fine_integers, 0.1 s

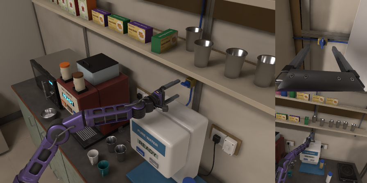R 818 -179 1423, 100 -6 6, 6 1 -100, 80. Camera 37 -800 2066, 54 63 -56, 76 -65 -1
81832,-17946,142298,-11278,12189,-12727,7972

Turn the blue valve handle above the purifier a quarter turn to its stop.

77836,-18005,142451,-11321,12250,-12701,8000
